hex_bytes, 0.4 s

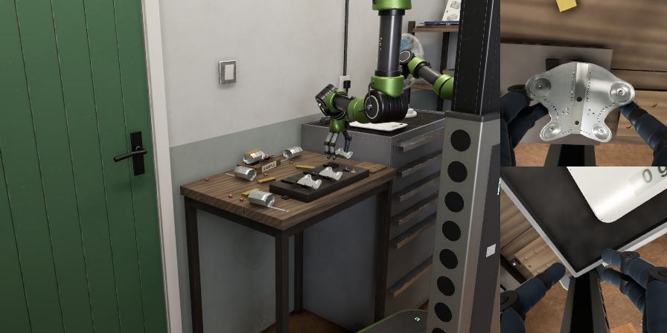R 559 370 1944, 0 100 0, 95 0 31, 39, tips 0 -29 145, 12 28 146, -12 28 146. L 332 476 1803, 0 100 0, 73 0 69, 73, tips 0 46 145, 12 -46 146, -12 -42 146. Base. Camera 558, -1 28 96, 100 2 0

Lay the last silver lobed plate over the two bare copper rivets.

800800800800800800B0980080080080080080080080080062673F8C87FB807788896800800800800800800800800800800800800
